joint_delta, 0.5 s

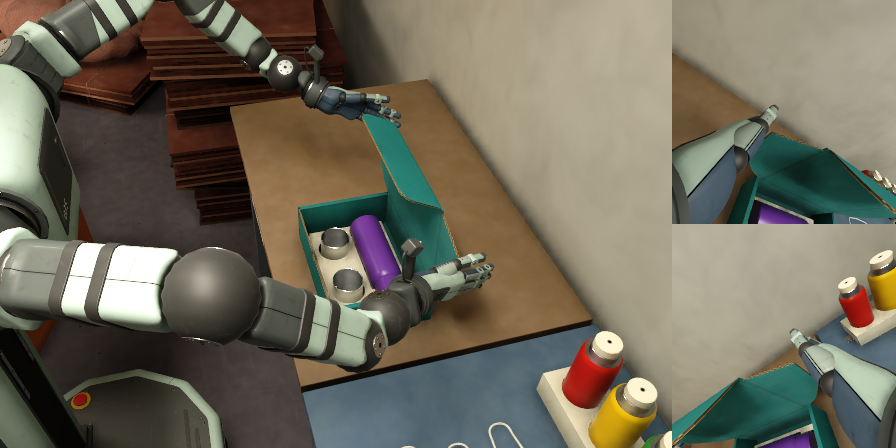R joints 113 32 16 84 -37 4 43, 658 -157 982, 27 96 -12, 87 -30 -39, 25, tips 47 87 62, 23 120 81, 4 129 86, -15 123 81. L joints 114 31 10 84 -41 5 45, 653 175 979, 28 -95 -13, -87 -31 39, 25, tips 46 -87 63, 23 -121 81, 4 -129 86, -15 -122 82. Torso joints 715. Base. Camera 336 -740 1673, 19 68 -71, 97 -25 1

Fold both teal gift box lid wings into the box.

R379429568294500440565501t500500500m500500500r500500500 L386447567308507447568501t500500500i500499499m500500500r500501501 B500500500
